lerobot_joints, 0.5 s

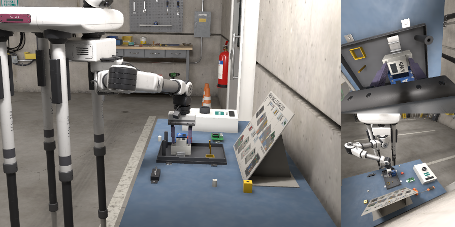R joints 63 102 -96 139 -87 77 -27, 553 33 70, -1 1 -100, -98 -21 0, 56. Torso joints 644. Base. Camera 930 -1508 584, -26 94 -24, 96 27 1
{"j1.pos": 63.1, "j2.pos": 101.7, "j3.pos": -96.5, "j4.pos": 139.3, "j5.pos": -86.8, "j6.pos": 76.8, "j7.pos": -26.9, "grip.pos": 51, "t1.pos": 643.6, "forward.pos": 0.0, "left.pos": 0.0, "turn_left.pos": 0.0}

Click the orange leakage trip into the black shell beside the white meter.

{"j1.pos": 59.4, "j2.pos": 106.4, "j3.pos": -85.3, "j4.pos": 133.7, "j5.pos": -74.5, "j6.pos": 81.8, "j7.pos": -28.7, "grip.pos": 54, "t1.pos": 643.6, "forward.pos": 0.1, "left.pos": 0.1, "turn_left.pos": 0.0}
